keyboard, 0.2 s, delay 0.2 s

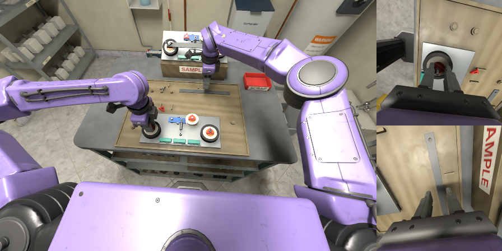R 86 472 498, 0 100 0, 8 0 100, 36. L -152 470 260, 0 100 1, 8 -1 100, 26. Base. Head 4 61. Camera 545, 0 87 49, 100 0 0

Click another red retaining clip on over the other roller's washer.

L> r10 x26
